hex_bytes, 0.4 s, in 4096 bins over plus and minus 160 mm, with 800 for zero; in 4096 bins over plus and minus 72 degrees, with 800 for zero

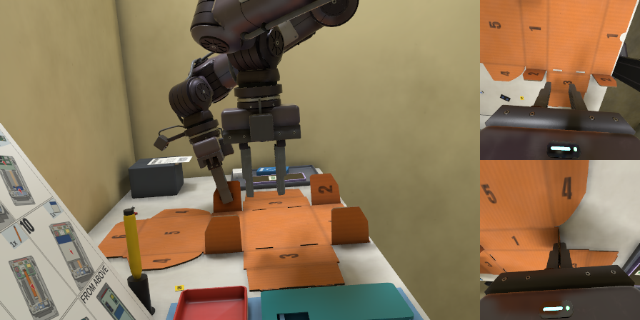R -47 244 900, 26 96 -10, 0 10 99, 2. L 24 175 681, 0 100 0, 100 0 -1, 35. Base. Camera 278, -2 19 98, 100 8 0

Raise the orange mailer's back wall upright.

76C7D97C47669BE816FFA7FF8027FF800800800AE1800800800
